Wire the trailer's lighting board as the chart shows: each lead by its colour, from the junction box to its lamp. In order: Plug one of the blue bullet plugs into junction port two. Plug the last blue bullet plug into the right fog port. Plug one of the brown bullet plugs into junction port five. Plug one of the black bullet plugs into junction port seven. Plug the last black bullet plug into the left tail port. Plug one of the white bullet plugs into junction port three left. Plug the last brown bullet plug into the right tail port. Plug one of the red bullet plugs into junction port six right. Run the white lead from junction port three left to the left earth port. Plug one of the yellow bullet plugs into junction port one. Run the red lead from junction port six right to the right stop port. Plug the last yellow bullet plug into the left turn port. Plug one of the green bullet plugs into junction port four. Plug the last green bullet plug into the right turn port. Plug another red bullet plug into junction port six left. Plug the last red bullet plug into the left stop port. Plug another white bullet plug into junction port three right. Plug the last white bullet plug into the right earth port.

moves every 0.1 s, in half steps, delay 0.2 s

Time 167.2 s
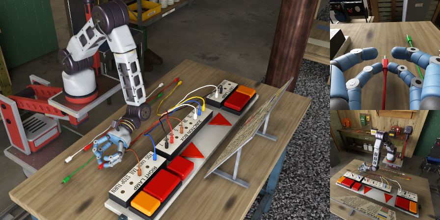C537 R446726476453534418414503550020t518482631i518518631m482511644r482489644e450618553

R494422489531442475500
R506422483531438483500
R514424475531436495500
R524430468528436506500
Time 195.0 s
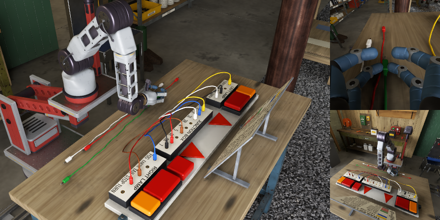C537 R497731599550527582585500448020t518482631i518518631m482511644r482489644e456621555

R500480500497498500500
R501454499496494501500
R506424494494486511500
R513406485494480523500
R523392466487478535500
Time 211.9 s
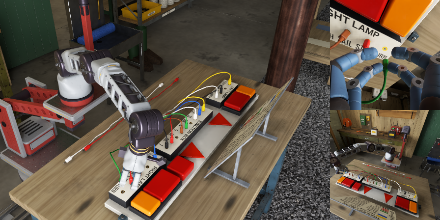C537 R474710438475597504493502400020t518482631i518518631m482511644r482489644e443651517

R501534504
R500526503
R501526499
R500524500
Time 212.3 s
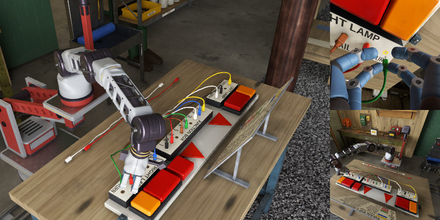C537 R474715438473596503493501400020t518482631i518518631m482511644r482489644e443651517

R500528500
R497530500
R497530500
R497530500
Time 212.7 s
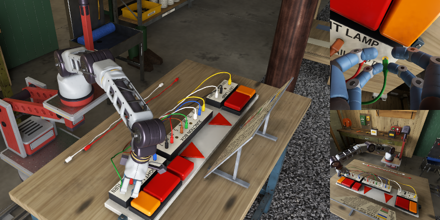C537 R474719438473596503493501400020t518482631i518518631m482511643r482489643e444652517

R497526500
hold
R499516501
R499510501
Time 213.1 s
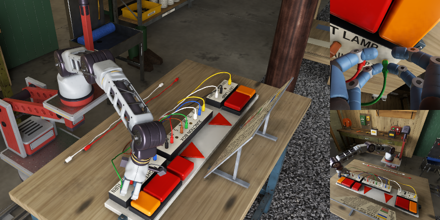C537 R474721438472596503493501400020t518482631i518518631m482511642r482489642e444652517

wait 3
Rm500509498r500490499
Rr500491498
Rm500509498r500491498
Rm500510501r500491501
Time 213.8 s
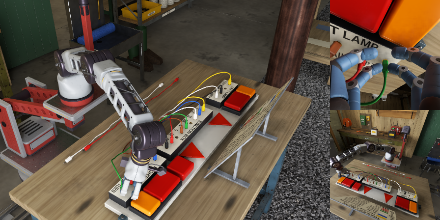C537 R474721438472596503493501400020t518482631i518518631m482513641r482486642e444652517

Rm500504502r500496502
Rm500501503r500499503
Rr500502502
Rm500498501
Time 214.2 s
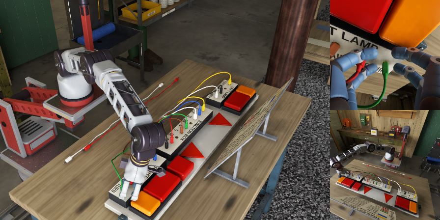C537 R474722438473596503493502400019t518482631i518518630m482523642r482478642e443652517

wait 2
R507480496496500499500
R513458493493500496500
R517436494489504483500m500500501r500501501
R516428496486508469500m500499502r500500502
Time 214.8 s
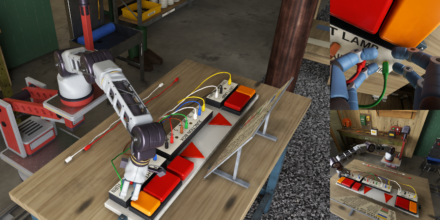C537 R474721438473596503493501400020t518482631i518518631m482521643r482480644e443651517

R509420497483516455500m500499503
R503426503483524446500
R491432517483534443500r500501501
R480442531486540446500
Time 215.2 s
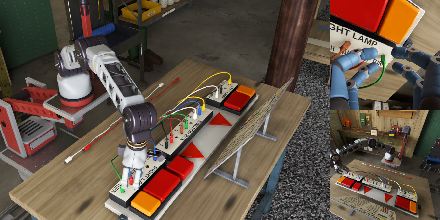C537 R478707437492600495487494401019t518482631i518518631m482521645r482480645e438637522

R466460545491544450500
R457480551492548455500
R453494555493552459500
R454502556493556462500
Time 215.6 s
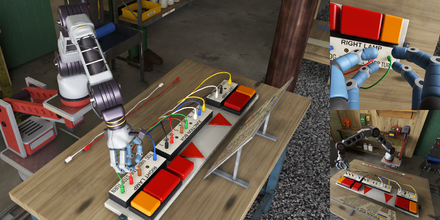C537 R476695442526595482459494409019t518482631i518518631m482520646r482480646e422614537

R453508558493558467500
R451512559492558472500
R451516559492560477500
R453518560490562482500
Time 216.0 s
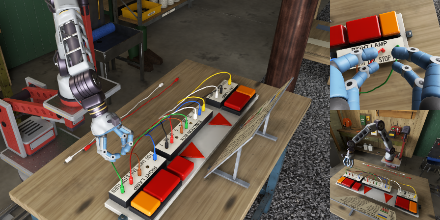C537 R466695452541584464427506432019t518482631i518518631m482520646r482480646e412600554

R457518559490558484500
R457518556490554487500
R454522559487552487500
R451526567483556483500
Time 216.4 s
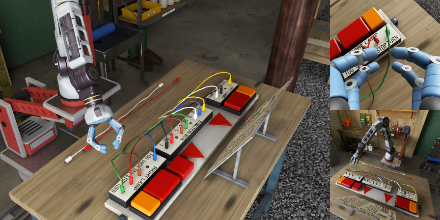C537 R457697464533575443407515467019t518482631i518518631m482520646r482480646e408593569

R450530575479558484500
R447532577476562490500
R446536582475560503500
R447540583473558515500
